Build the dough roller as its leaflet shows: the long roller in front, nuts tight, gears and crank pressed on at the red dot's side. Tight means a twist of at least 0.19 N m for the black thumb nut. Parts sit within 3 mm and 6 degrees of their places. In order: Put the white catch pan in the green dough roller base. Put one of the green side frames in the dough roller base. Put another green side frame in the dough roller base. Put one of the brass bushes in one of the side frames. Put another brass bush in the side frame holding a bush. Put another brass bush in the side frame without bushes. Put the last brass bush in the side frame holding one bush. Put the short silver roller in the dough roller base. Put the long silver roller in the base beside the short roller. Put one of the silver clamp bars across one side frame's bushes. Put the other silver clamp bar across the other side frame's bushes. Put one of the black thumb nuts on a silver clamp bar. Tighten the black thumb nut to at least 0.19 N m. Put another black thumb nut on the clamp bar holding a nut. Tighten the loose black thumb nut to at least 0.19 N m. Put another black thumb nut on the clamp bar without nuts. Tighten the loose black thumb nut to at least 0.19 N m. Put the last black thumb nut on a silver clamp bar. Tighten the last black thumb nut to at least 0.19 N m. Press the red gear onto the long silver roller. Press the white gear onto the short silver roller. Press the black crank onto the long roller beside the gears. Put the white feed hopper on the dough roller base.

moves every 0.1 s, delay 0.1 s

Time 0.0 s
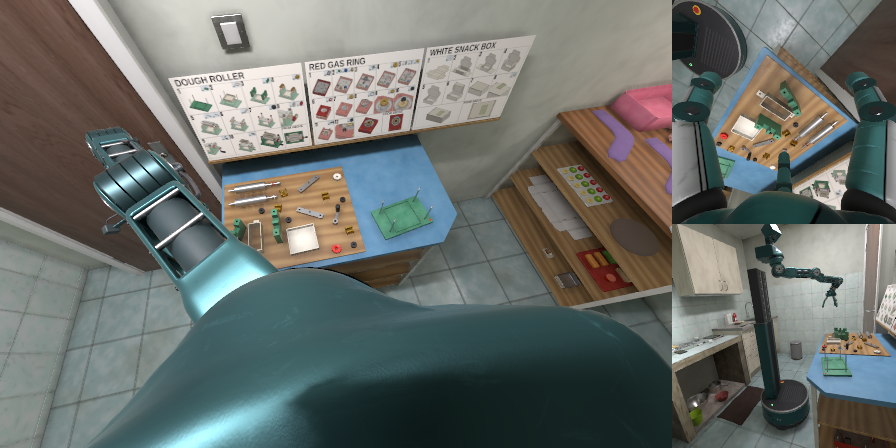C562 R391648329500600500467500594148t500416653i573542653m427542653e431571303

hold
R499501501
R496504503502500502500
R490510507504501505500
R485515511506502508500e504523498
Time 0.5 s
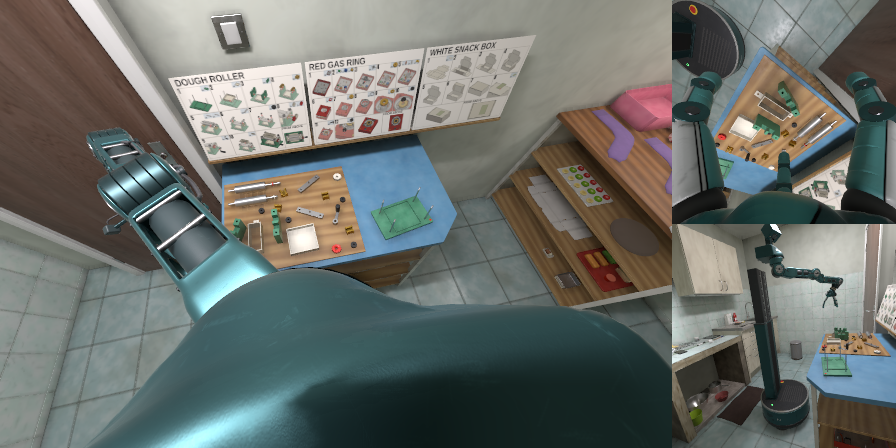C562 R390649330498600502467498594148t500416653i573542653m427542653e431572303

R482519513507503511500e506533496
R480518515508503512500e509534495
R481517514509502512500
R484514512508502511500
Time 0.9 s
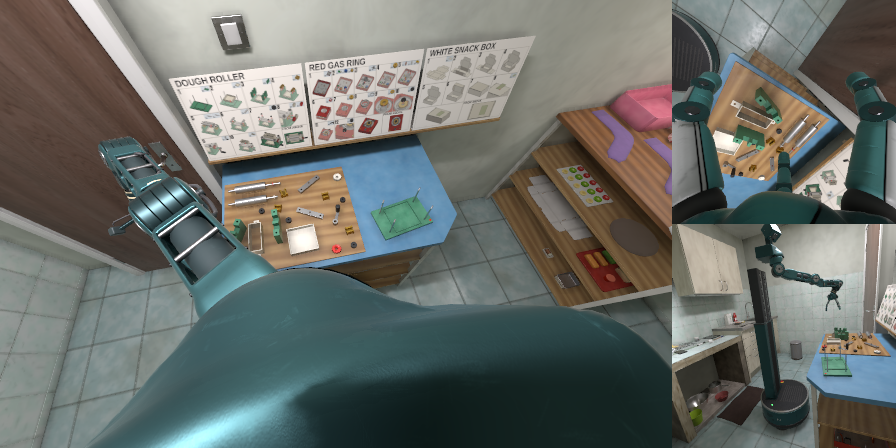C562 R382657335484598512472484595148t500416653i573542653m427542653e434583302

R488509509506502510500
R493506505504501507500
R497503502
R499501501501500501500
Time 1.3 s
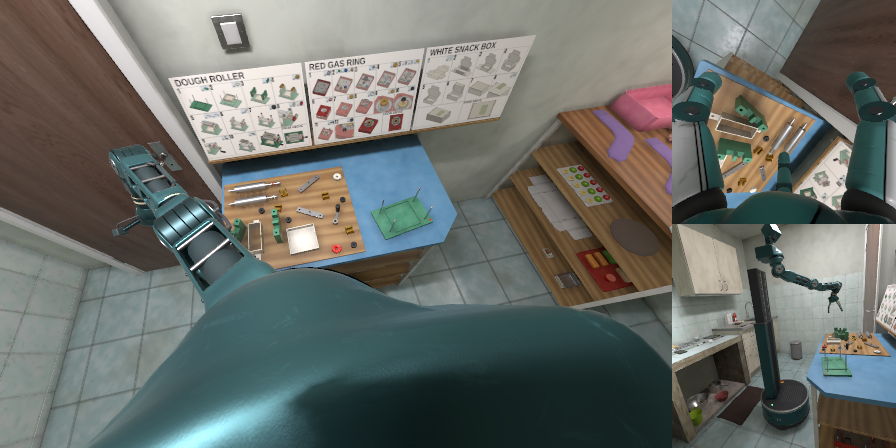C562 R377660339473594520476473593148t500416653i573542653m427542653e437594299

hold
hold
hold
B506500495
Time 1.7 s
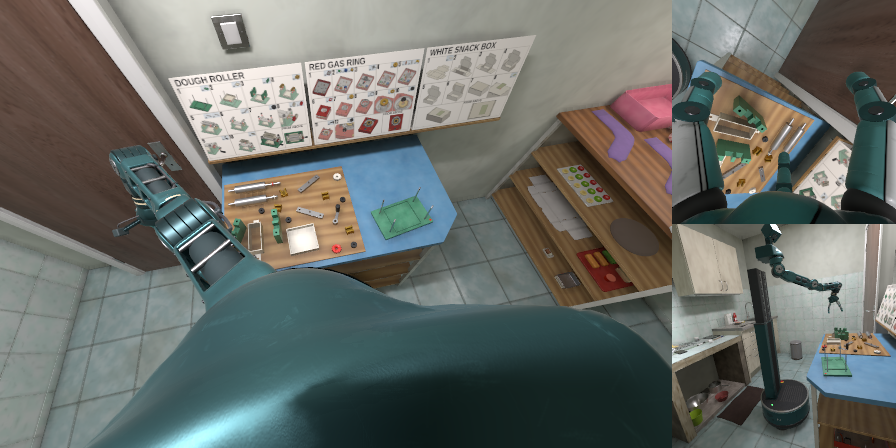C562 R377660339473594520476473593148t500416653i573542653m427542653e437594299

B520500484
B536499470
R499503507 B547498461
B550498459
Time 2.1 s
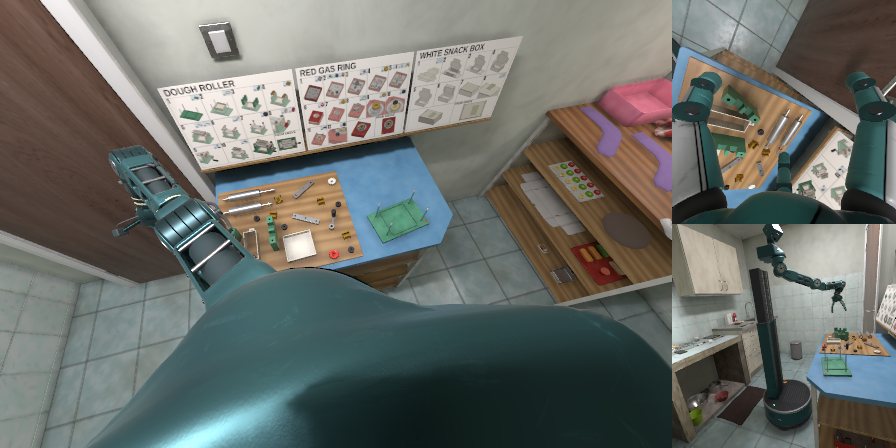C561 R377659340473594521476472593148t500416653i573542653m427542653e436595299

R500502506 B543499466
B528499478
hold
R503494488
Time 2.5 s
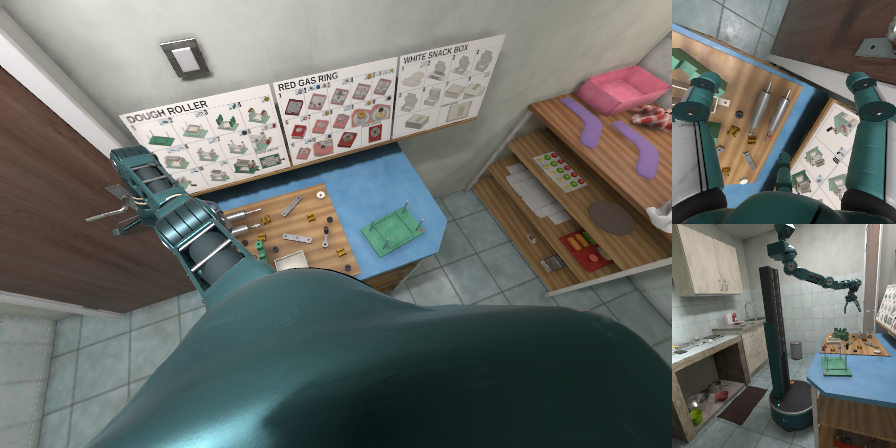C562 R378661337473594519476474594148t500416653i573542653m427542653e438594294

hold
hold
hold
hold
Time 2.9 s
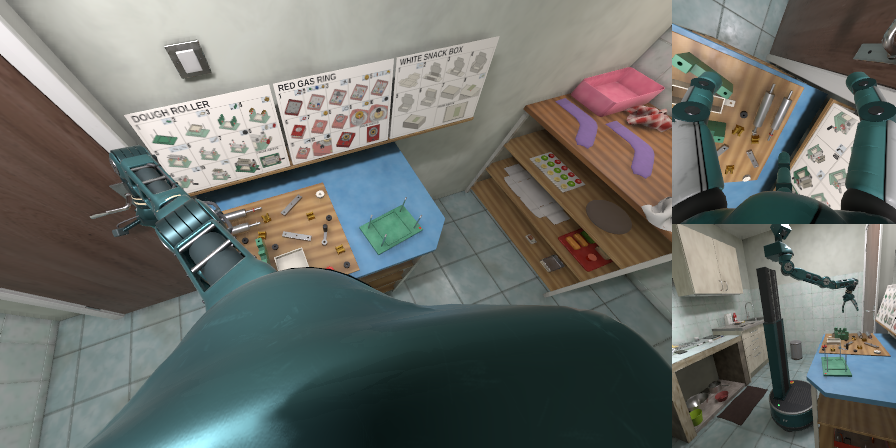C561 R377659340473594521476472593148t500416653i573542653m427542653e436595302

hold
hold
hold
hold
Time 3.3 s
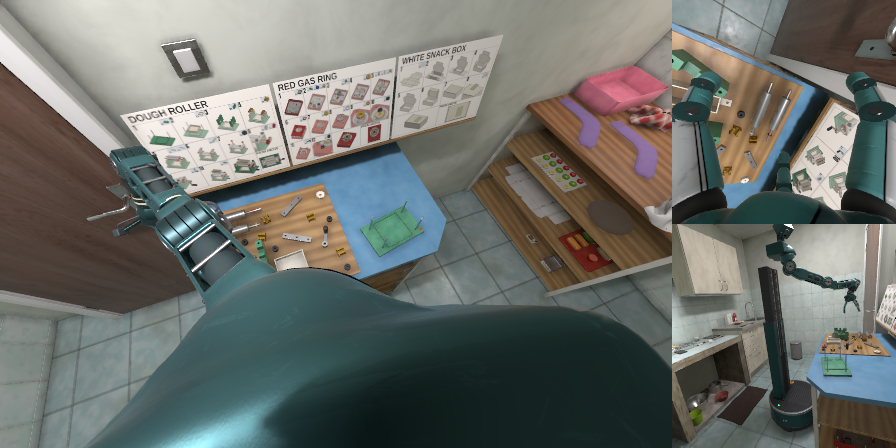C562 R377660339473594520476473593148t500416653i573542653m427542653e437595298

R506502498500497499500t500502500i499499500m501499500
R512508500500492498500t500503501i496498502m504498502
R519513501500488497500t500510503i487493504m513493504
R522515499499485496500t500501501i498499501m502499501
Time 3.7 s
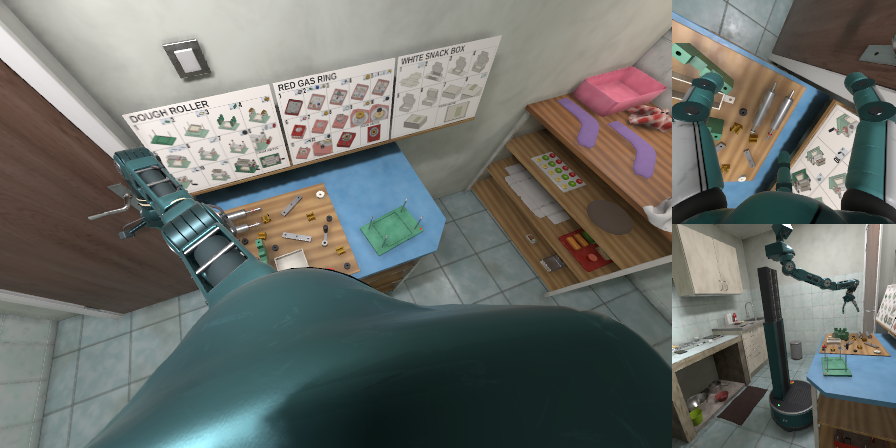C562 R381662338473594519469473591146t500418653i570541654m430541654e438597298

R524517497499483495500t500506501i492495502m508495502
R523518497499483495500t500496498i506503497m494503497
R522519499499483495500t500502500i498499500m502499500
R521520501499483495500t500496498i506504497m494504497
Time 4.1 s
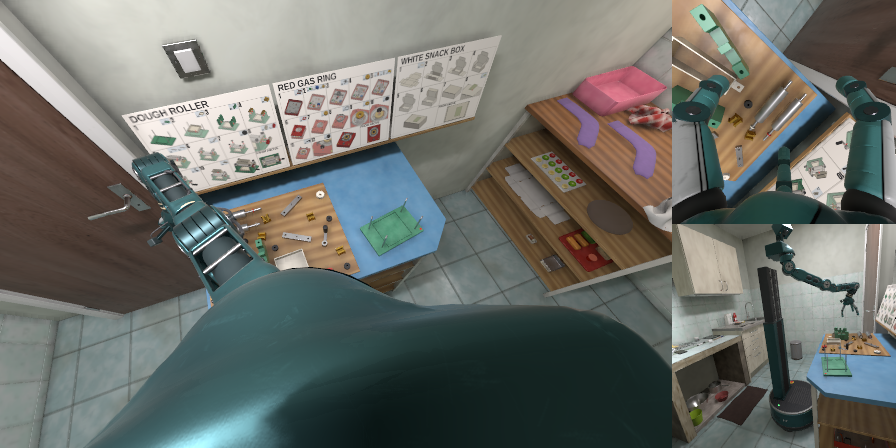C561 R391670338476597510444478580138t500421654i567538654m433538654e441600300

R521520502500483496500
R522519501500483497500t500497499
R524519499500483497500
R524519499501483498500
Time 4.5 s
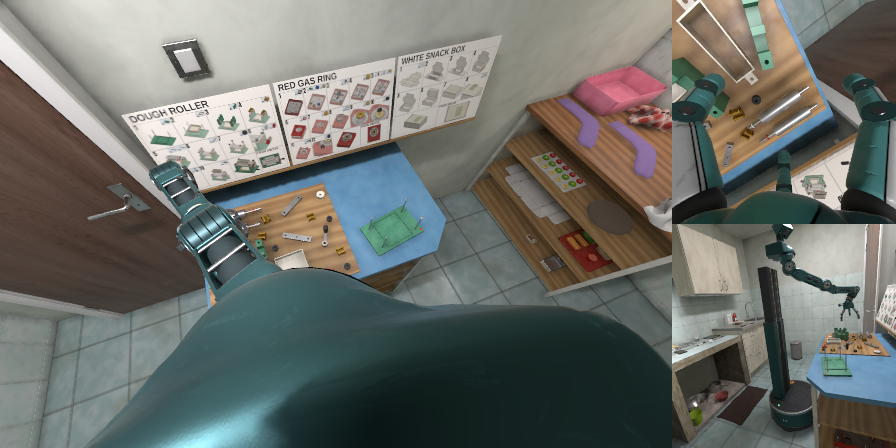C562 R399677337478597505427481566145t500419653i570540653m430540653e443601300

R524520499503482499500
R523520500504482499500
R524520500504482500500
R525518499505482501500
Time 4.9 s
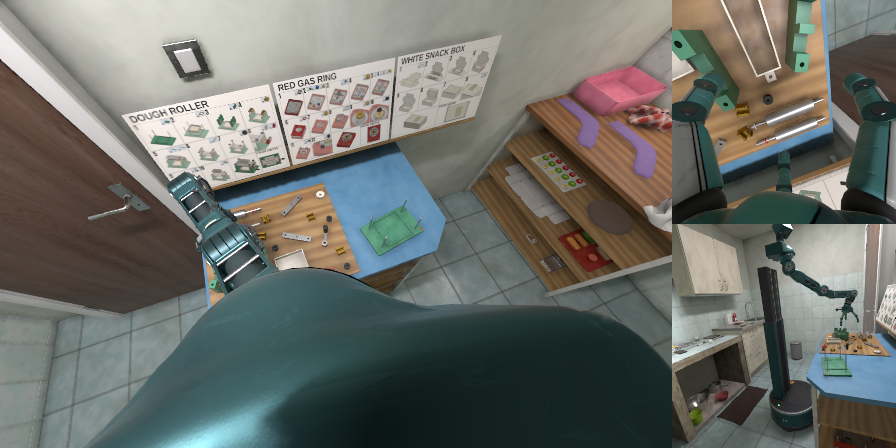C562 R410686337478598503411479542146t500419653i570541652m430541652e450614295

R527516496506483501500
R528512493506484500500
R529508491506484499500
R530506490506485498500
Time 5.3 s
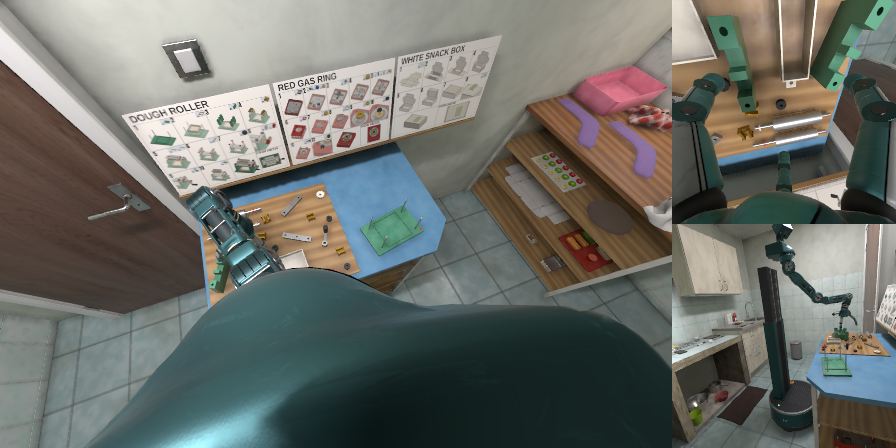C562 R420691335477597505405477521146t500419653i570541652m430541652e458625288

R530505489504486497500
R529504489503486496500
R529503489502487494500
R529502488501488493500
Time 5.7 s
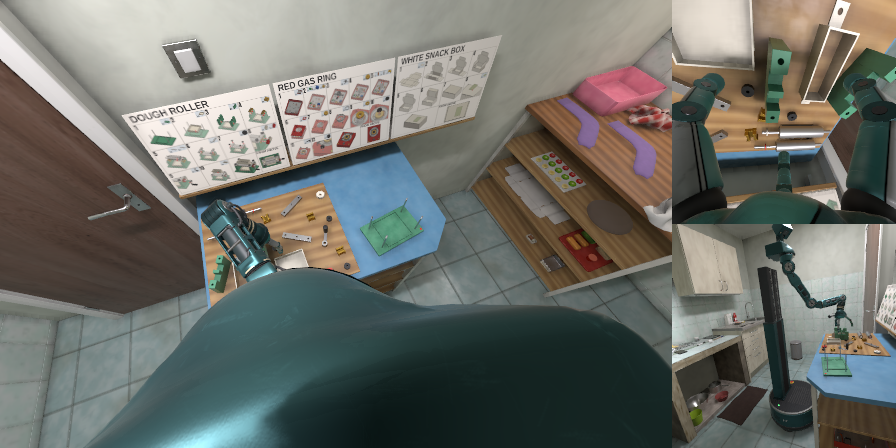C562 R432693331480598506402480499146t500419653i570541652m430541652e468634278

R529502488500488492500
R528502488499488492500
R528503487498489491500
R527506488497490491500
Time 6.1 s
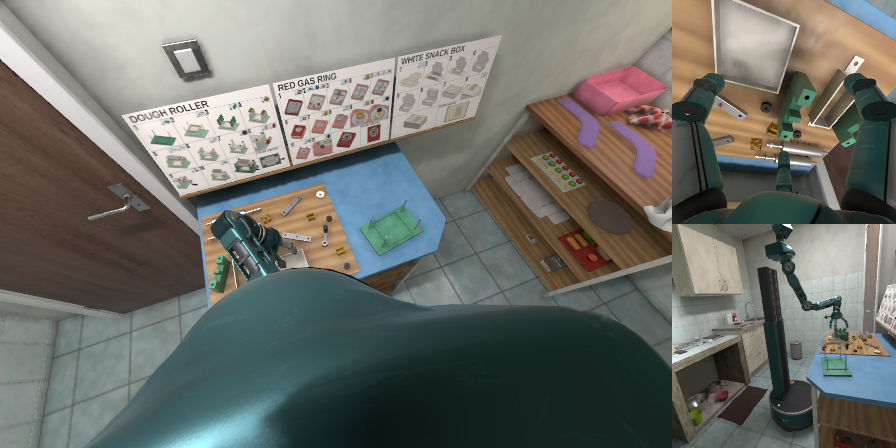C562 R444694326490599503402491482146t500419653i570541652m430541652e474639271

R525518490498489493500
R522528493500488495500
R516527496500490497500
R510518498501494499500
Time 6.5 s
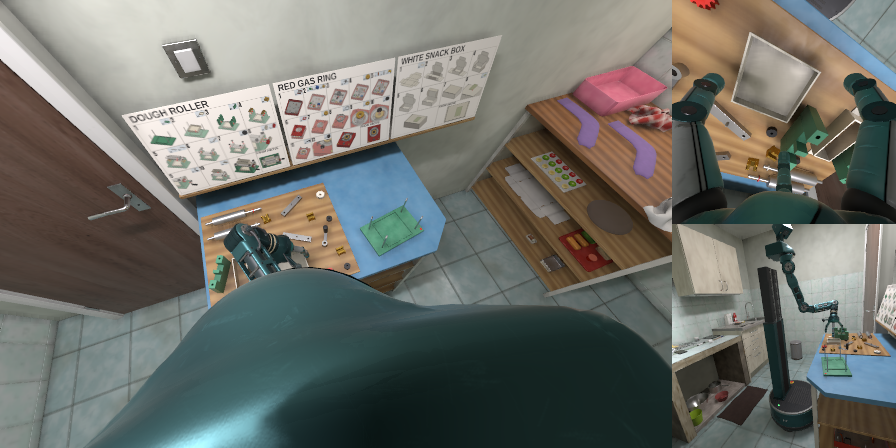C562 R455702322499600500406499467146t500419653i570541652m430541652e479641265

R505509499501497500500
hold
hold
hold
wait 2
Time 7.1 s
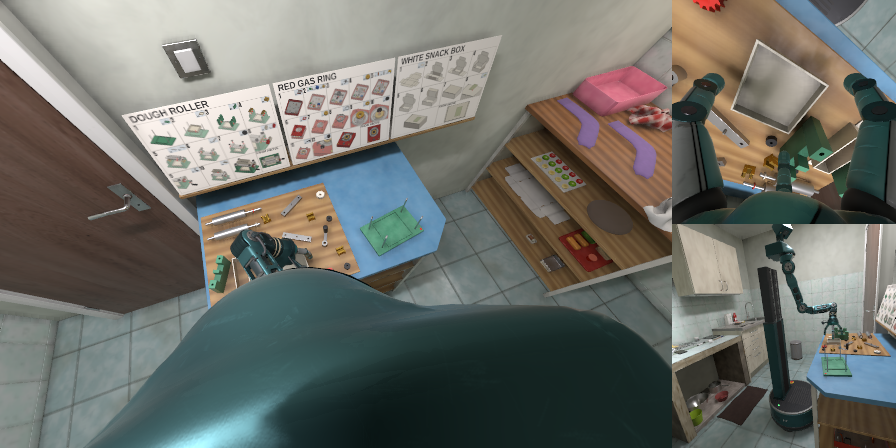C562 R456705322500600500407500463146t500419653i570541652m430541652e481642263

hold
R500505501
R500511502
R500519502499500499500
R500524502
R500521501
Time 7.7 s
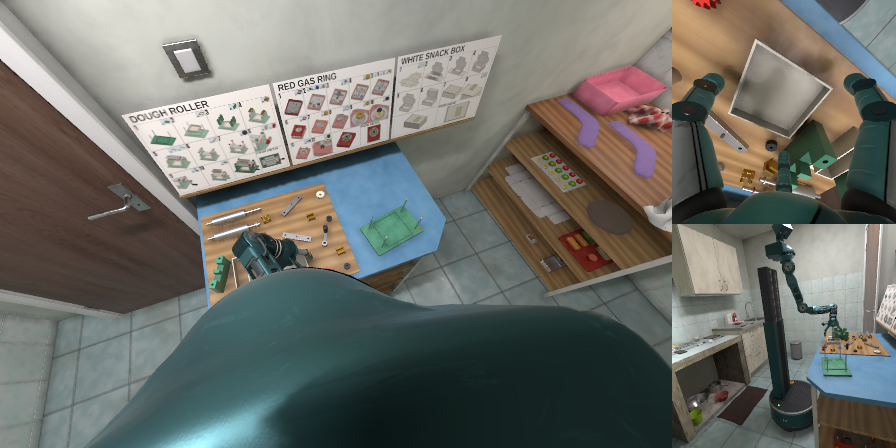C562 R456710322500600500407500463146t500419653i570541652m430541652e480642264

R500514500
R500507500
hold
hold
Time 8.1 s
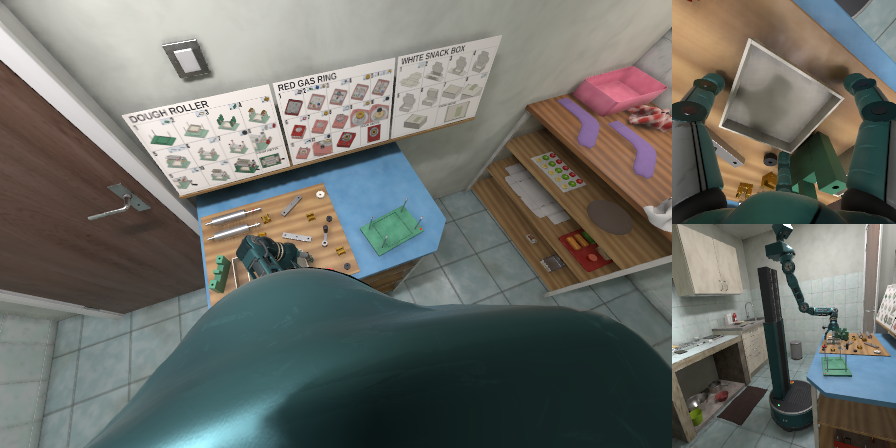C562 R457716322500600499407500463146t500419653i570541652m430541652e479641266

Rt500503500i497498500m503498500
Rt500509500i492496500m508496500
Rt500512500i489494500m511494500
Rt500510500i491495500m509495500
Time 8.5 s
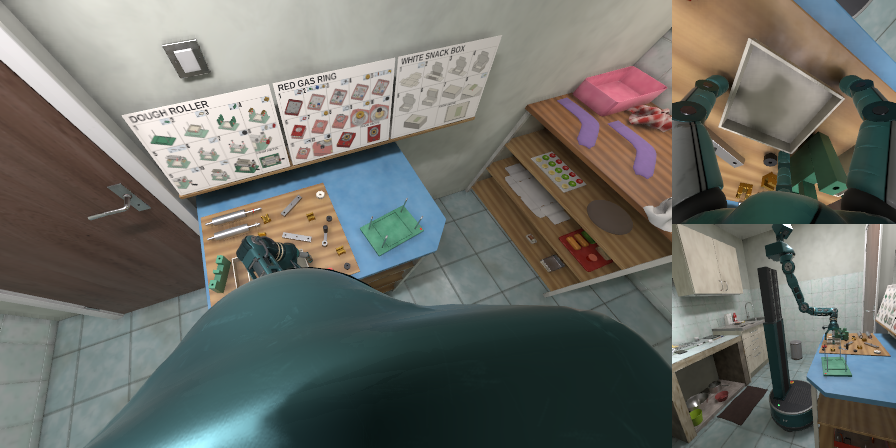C562 R456716322500600499407500463133t500425653i565537653m435537653e479641266

Ri496498500m504498500
Rt500499501i492496502m508496502
Rt500506502i483490502m517490502
Rt500514503i475486502m525486502
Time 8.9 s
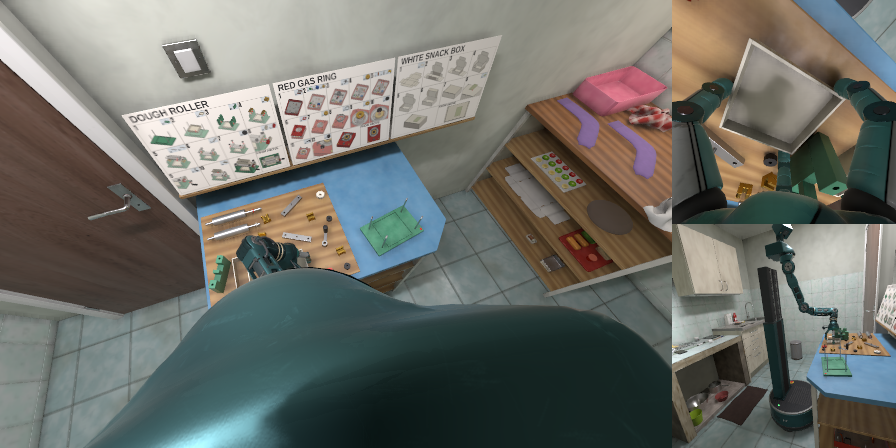C562 R457716322500600499407500463126t500428653i561535652m439535652e479641266

Rm524486501
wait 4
R500501500
hold
hold
R500495500
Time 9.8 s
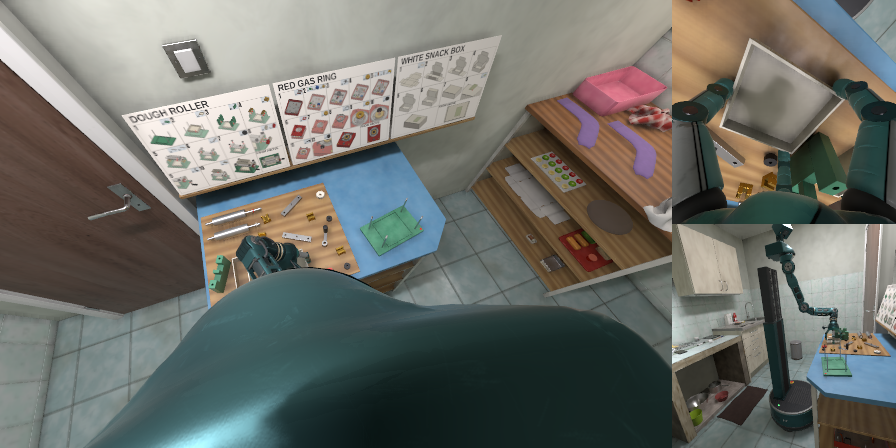C562 R457716322501600500407501463123t500430654i560535653m440535653e479641266

R501488500
R504481500
R509479499
R517484499
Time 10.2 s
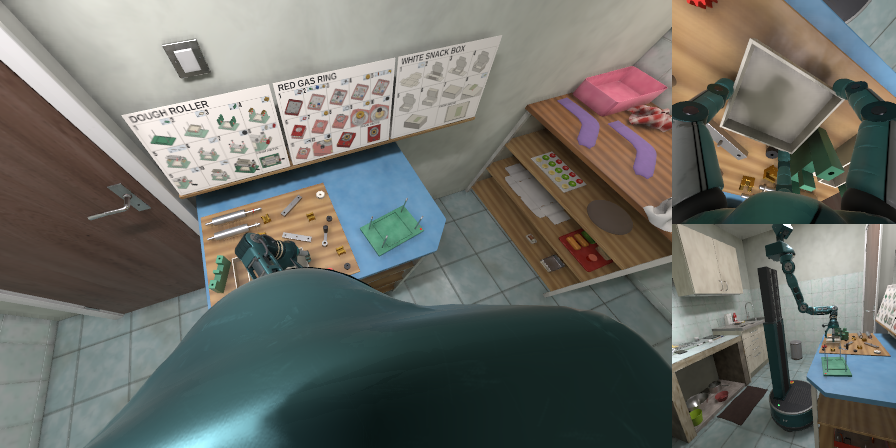C562 R458711322500600499407500463123t500430654i560535653m440535653e480642264

R523490498500499500500
R527494498
R527496498500498500500
R527498499
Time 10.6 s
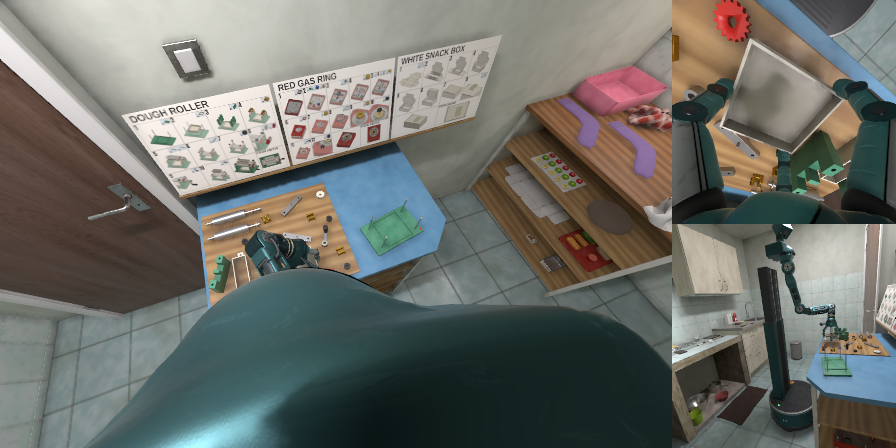C562 R467707322500600500408500462123t500430654i560535653m440535653e485643260

R527499498
R527501498501499500500
R526502498
R522505499500499499500
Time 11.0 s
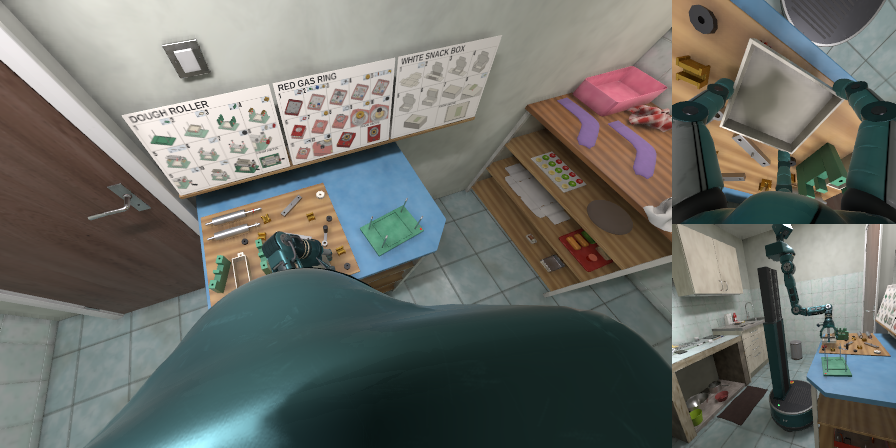C562 R478707321500600500408500460123t500430654i560535653m440535653e490644255

R516507499500499499500
R508505500
R502502500
hold
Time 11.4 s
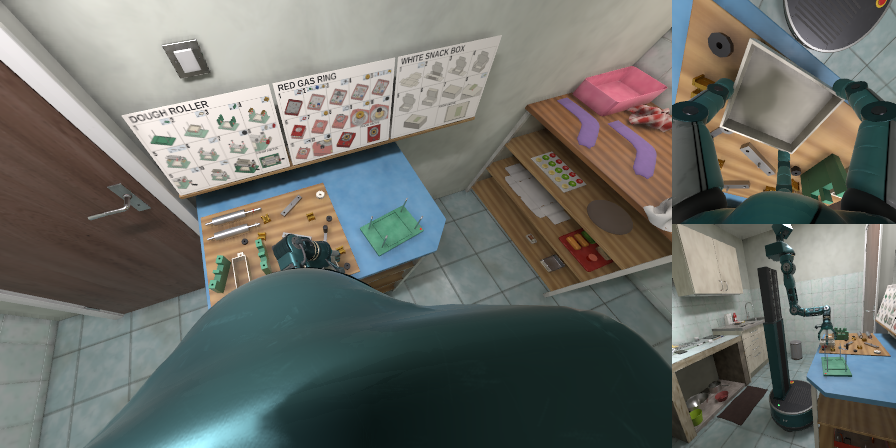C562 R484709321500600500409500459123t500430654i560535653m440535653e492645252

hold
hold
R500499500
Re500505499
R500499500e500509499
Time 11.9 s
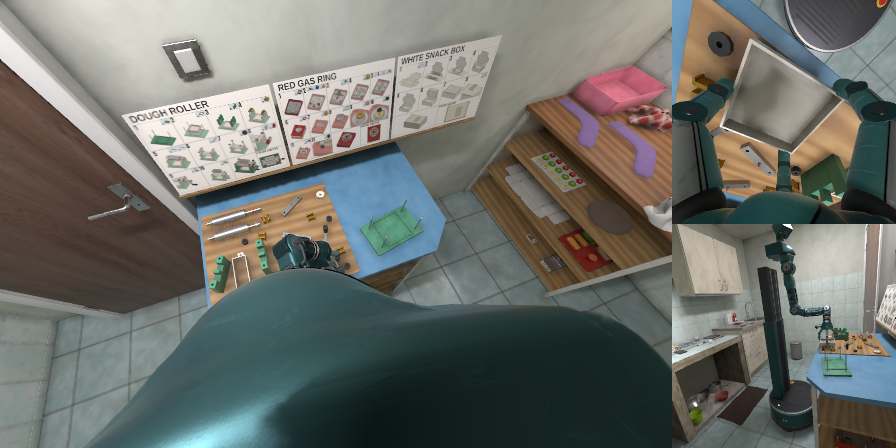C562 R484709321501600500409500459123t500430654i560535653m440535653e492645252

Re500512499
Re500514499
Re500517500
Re500519500
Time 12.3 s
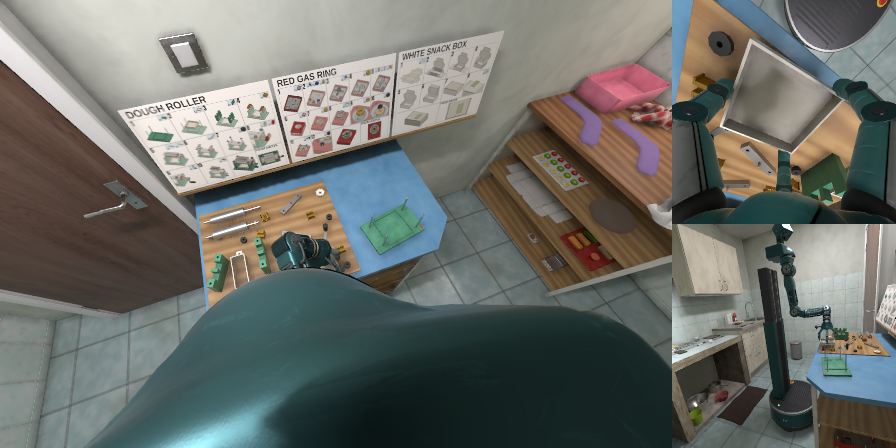C562 R484704321500600500409500459123t500430654i560535653m440535653e492645252

Re500520501
Rt500511501i476486501m524485501e499521502
Re499522503
Re499522504
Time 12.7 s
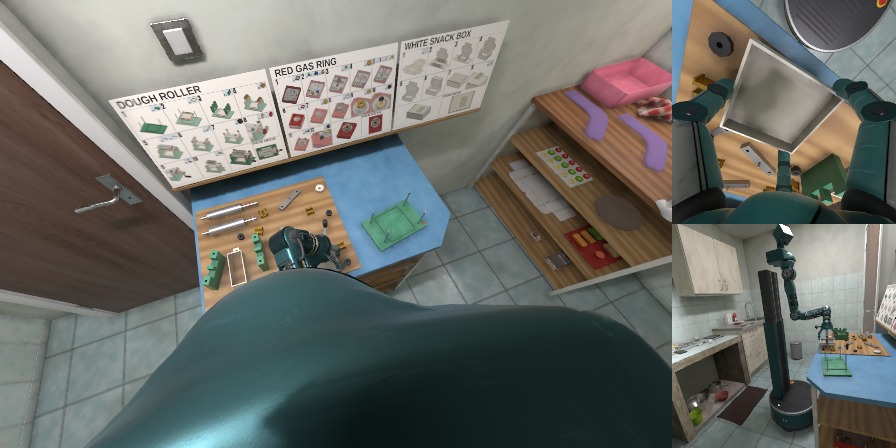C562 R484696321500600500409500459123t500430654i560535653m440535653e492645252

Re498522504
Re498521505
Re498520505
Re498517505
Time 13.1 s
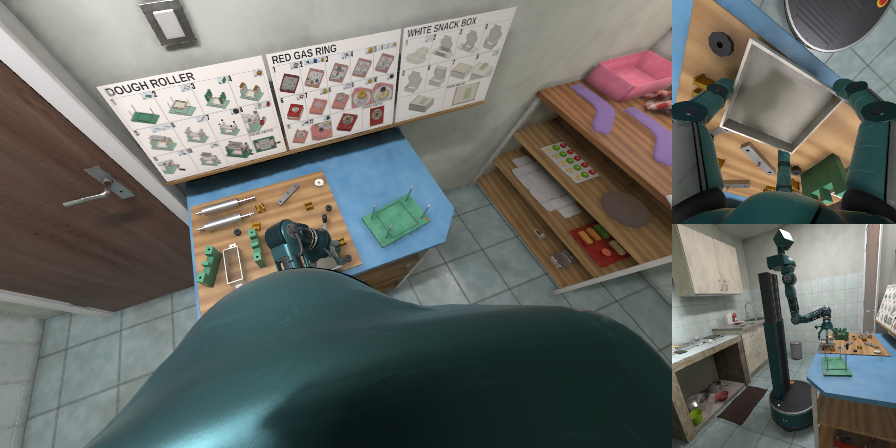C562 R484687321500600500409500459123t500430654i560535653m440535653e491644254

Re498515505
Re498512504
R500501500e499509503
Re499506502
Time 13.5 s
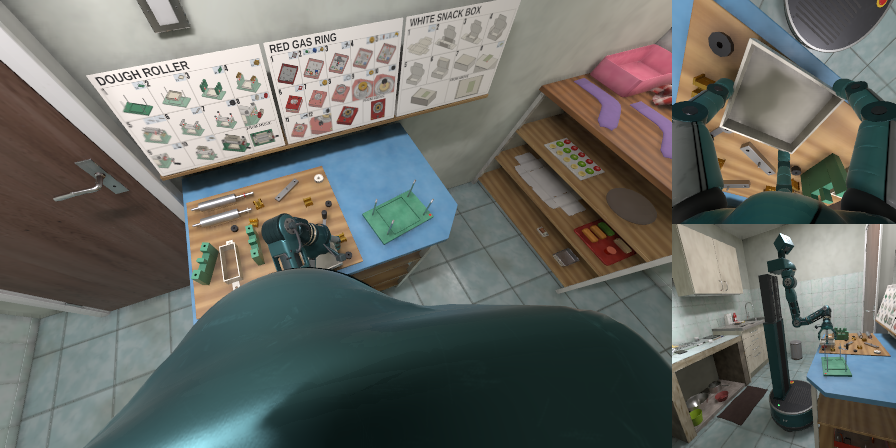C562 R484680320501600500409500459123t500430654i560535653m440535653e490644255

hold
hold
hold
R505497503
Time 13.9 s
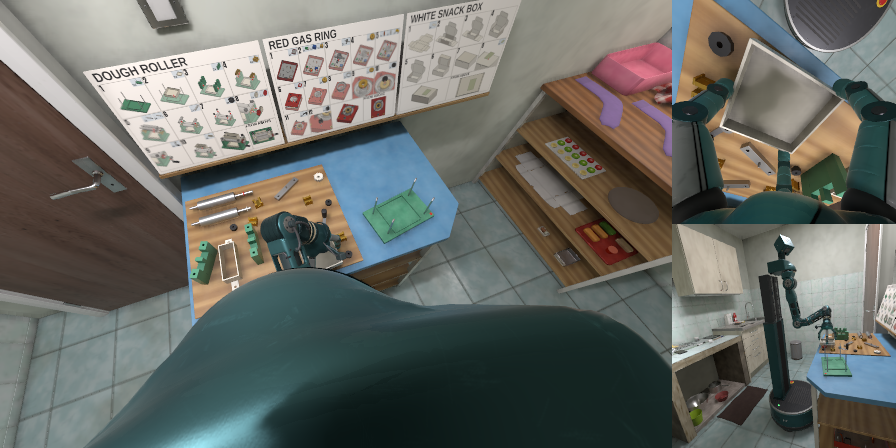C562 R484678321501600500409500459123t500430654i560535653m440535653e490644256

R511492506
R517487511500499500500
R522485514
R525484515500499500500
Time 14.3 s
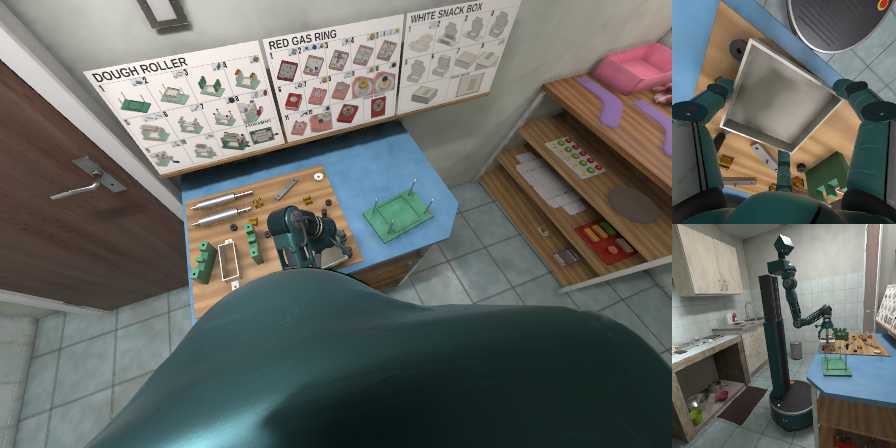C562 R489675324500600500409500458123t500430654i560535653m440535653e490644258

R525484515500499500500
R524484515
R524485515500499499500
R524485515
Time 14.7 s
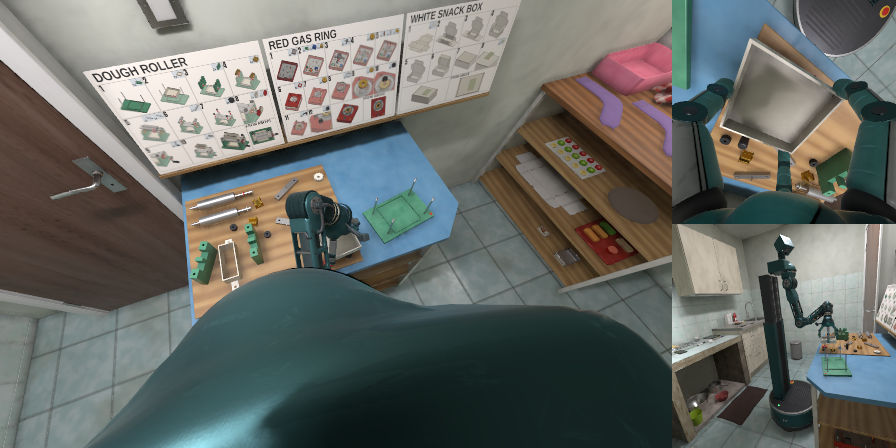C562 R499668330500600500410500457123t500430654i560535653m440535653e491643264

R524485514500499500500
R524484514
R524484515501499500500
R523485515
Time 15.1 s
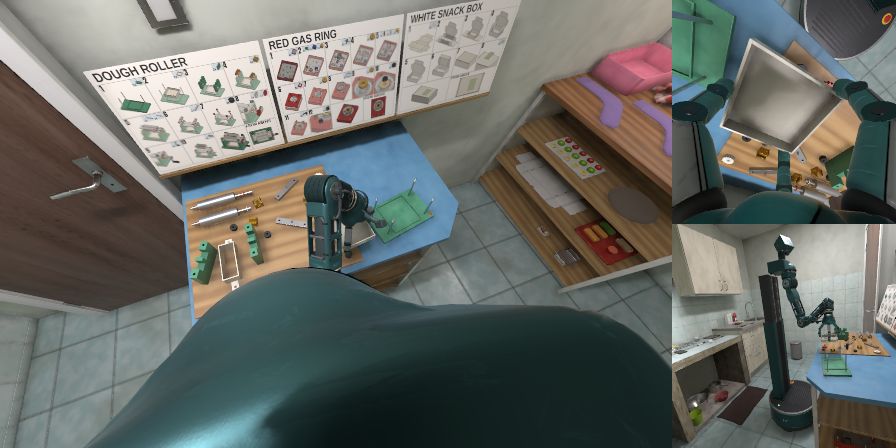C562 R509662336500600499410500456123t500430654i560535653m440535653e493641272

R524485515500499499500
R526483516
R529483517500499499500i476485501m525485501
R529488518500498500500
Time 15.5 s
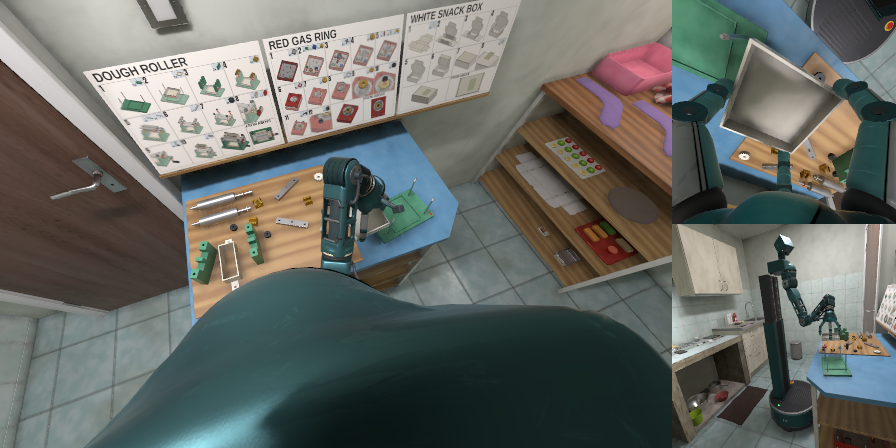C562 R519655342500600500411500455123t500430654i560535653m440535653e497637281

R528493517
R527497516501499500500
R527498516
R526499517
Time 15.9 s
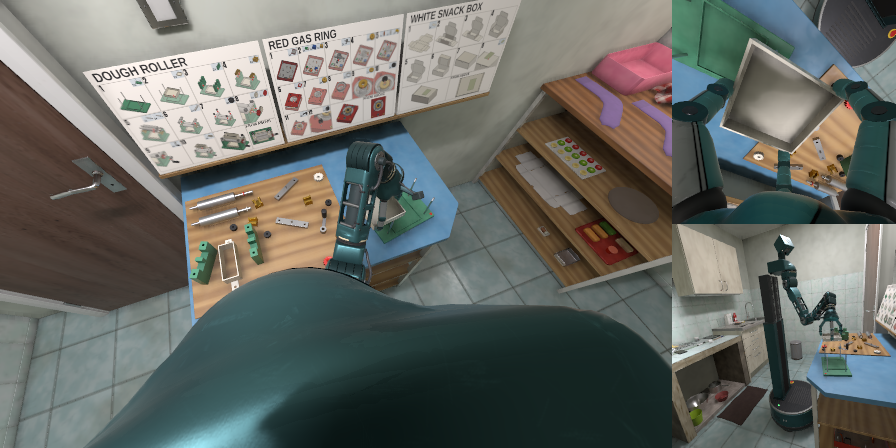C562 R531653349500600500412500453123t500430654i560535653m440535653e503633288

R527499517500499499500
R527500517
R529503517501499500500
R531514519501498500500
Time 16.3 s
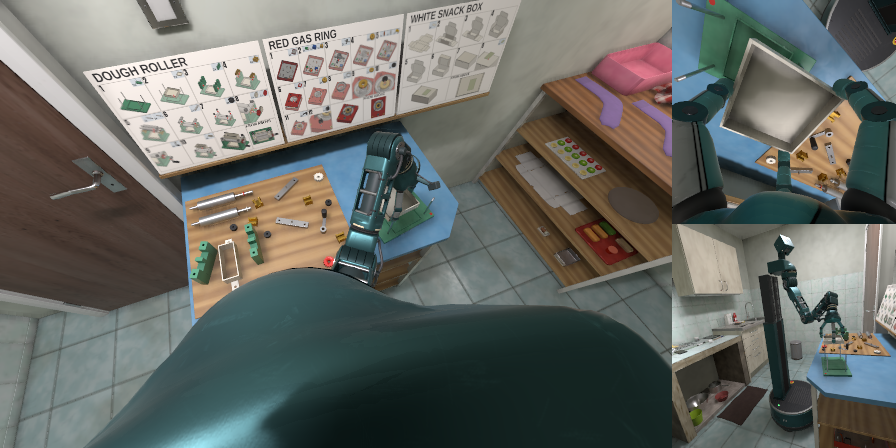C562 R542653356500600499412500452123t500430654i560535653m440535653e509629293

R531525519
R521534513
R509538506
R501540501
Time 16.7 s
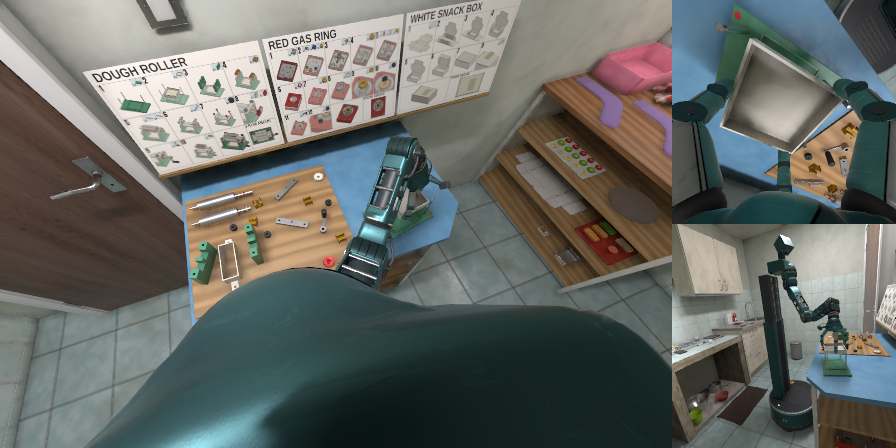C562 R552664363500600499413499451123t500430654i560535653m440535653e514626296

R499538499
R499530499
R500520500
R500511500t500510501i476485501m525484501
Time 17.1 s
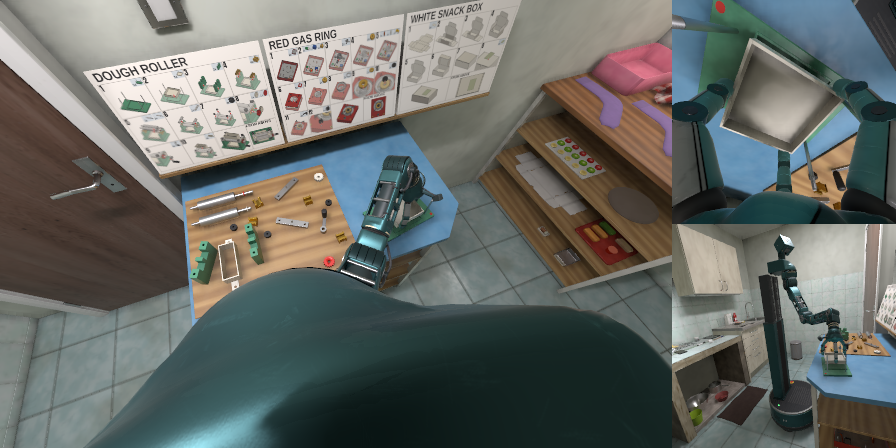C562 R553678363500600500413500451123t500430654i560535653m440535653e513628293

Ri476485501m525484501
Ri476485501m525484501
Ri476485501m525484501
Ri476484501m525484501
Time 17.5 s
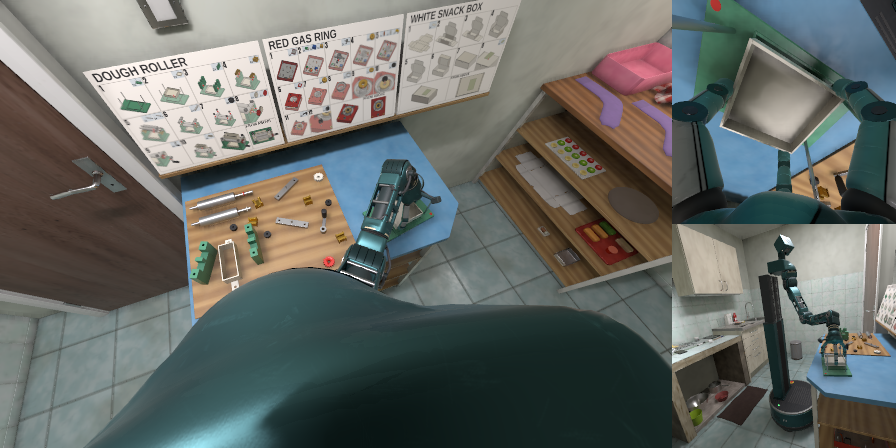C562 R553680363500600500413500451123t500430654i560535653m440535653e513628293

Ri476484501m525484501
Ri476484501m525484501
Ri476484501m525484501
Ri476484501m525484501
Ri476484501m525484501
R500500500i476484501m525484501
R501505500i476484501m525484501
R501509500500500499500i476484501m525484501
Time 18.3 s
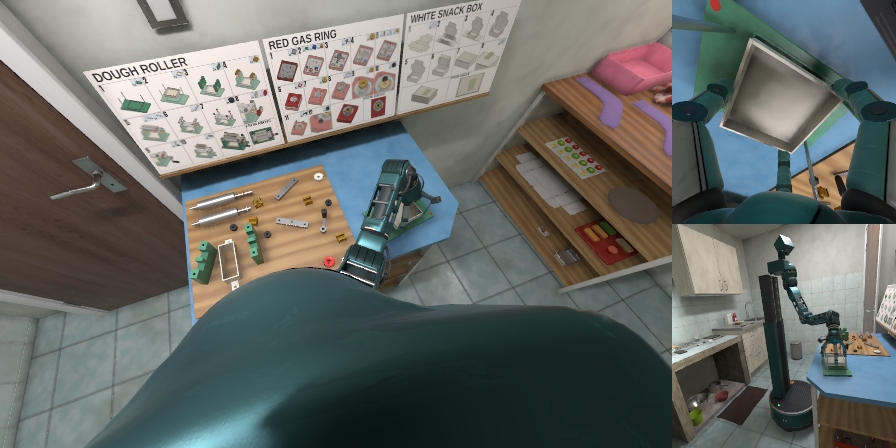C562 R553680363500600500413500451123t500430654i560535653m440535653e513628293

R501509500i476484501m525484501
R500506500i476484501m525484501
R500504500i476484501m525484501
R500505500i476484501m525484501
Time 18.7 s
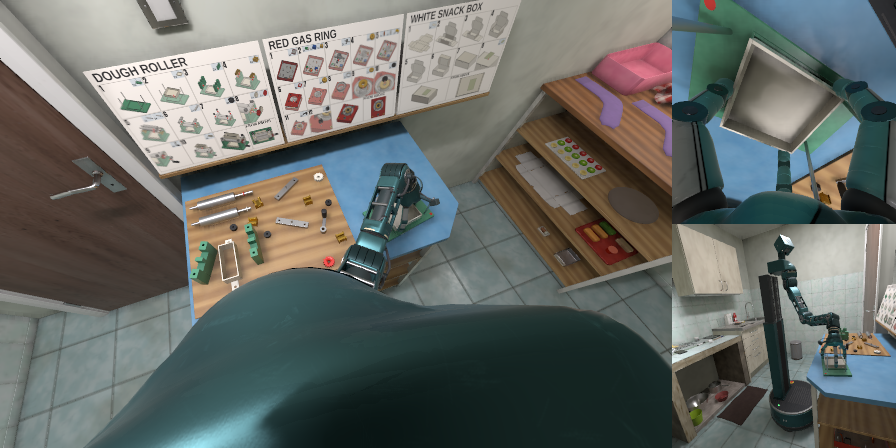C562 R553683363501600500413501451123t500430654i560535653m440535653e513628293

R500505500i476484501m525484501
R500503500i476484501m525484501
R500501500i476484501m525484501
Ri476484501m525484501
Ri476484501m525484501
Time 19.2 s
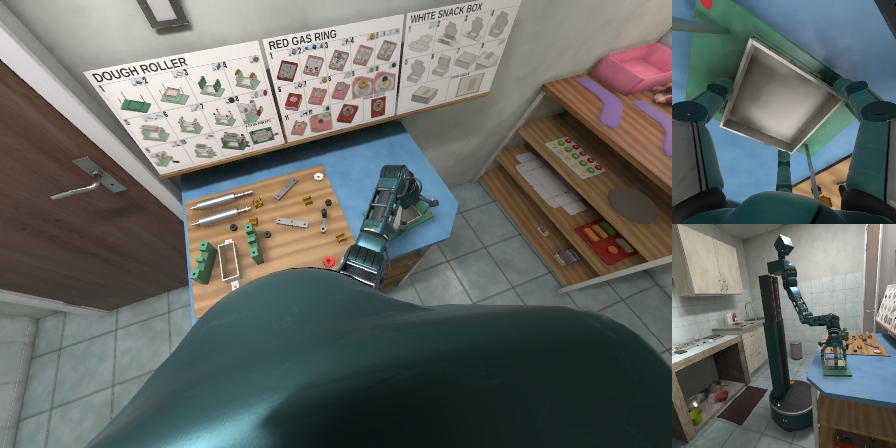C562 R553685363501600500413501451125t500429654i561535653m439535653e513629293

Ri476484501m525484501
R500501500t500508501i482488502m519488502
Rt500503500i494496501m506496501
Rt500499500i501500500m499500500
Rt500499500
Rt500498500i501501500m499501500
Rt500498500i502501500m499501500
Rt500495500i504502500m496502500
Rt500496499i504502500m495503500
Rt500497499m497502500
hold
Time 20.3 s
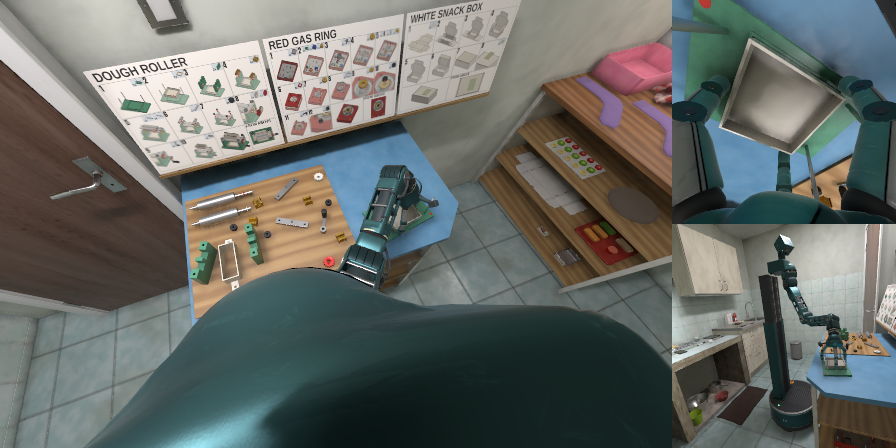C562 R553685363501600500413501451137t500423653i566538653m433539653e513629293

R500499500
R500493500
R500486500
R500479500
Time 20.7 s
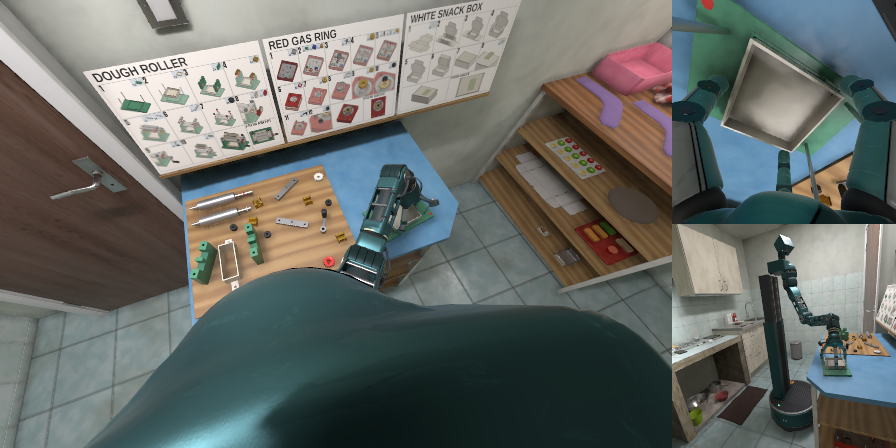C562 R553683363501600500413501451138t500423653i567539653m433539653e513629293

R500475500t500503500i498499500m502499500
R500473500t500509500i493496500m507496500
R500473500t500512500i490494500m510494500
R500473500i490494500m510494500
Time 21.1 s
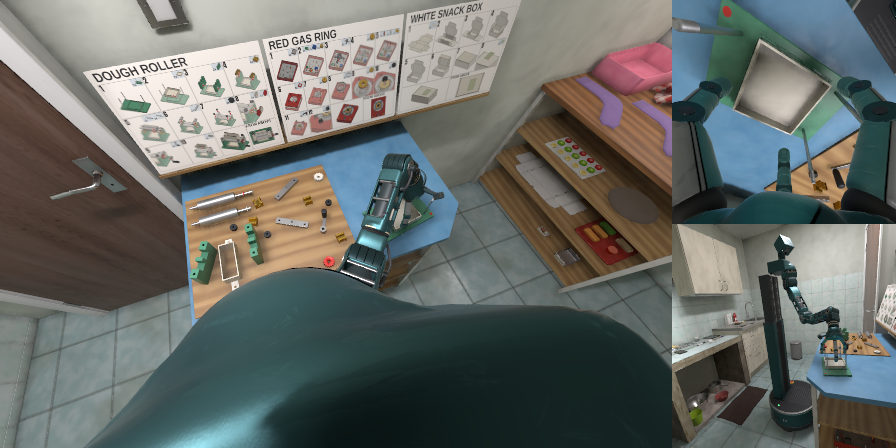C562 R553673363501600500413501451127t500429653i562536653m437536653e513628293

R500473500t500506500i490494500m510494500
R500473500t500504500i490494500m510494500
R500474500t500504500i490494500m510494500
R500478500t500506500i490494500m510494500
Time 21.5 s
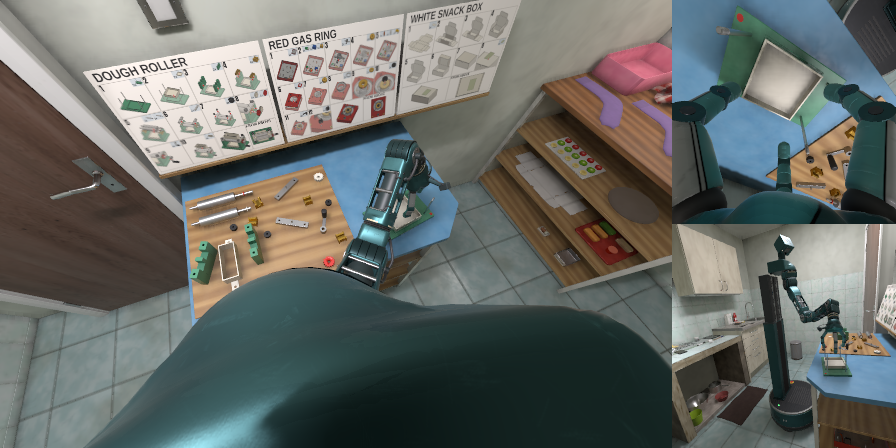C562 R553662363501600500413501451102t500437653i550529653m450529653e514626295

R500483500t500508500i490494500m510494500
R500490500t500509500i490494500m510494500
Rt500509500i490494500m510494500
Rt500508500i489494500m511494500
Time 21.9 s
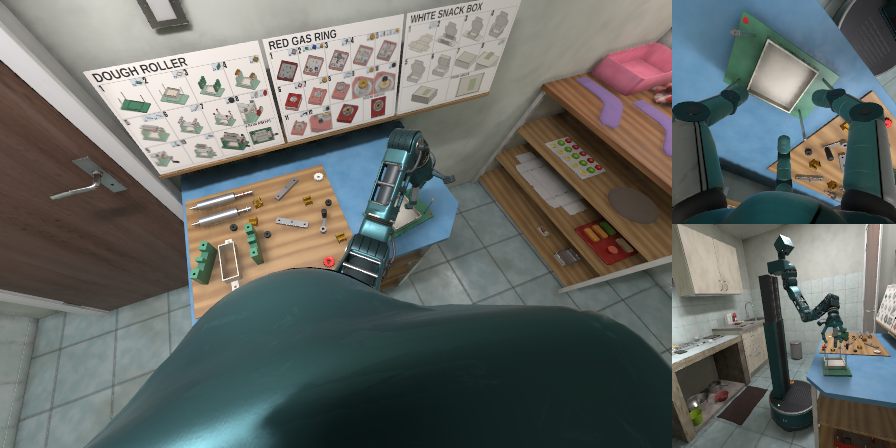C562 R553656363501600500413501451078t500447653i538522653m462522653e515624297

Rt500511500i495497500m505497500
Rt500512500i495497500m505497500
Rt500513500m503498500 B500500502
Rt500504499i494497499m506496499 B500500507
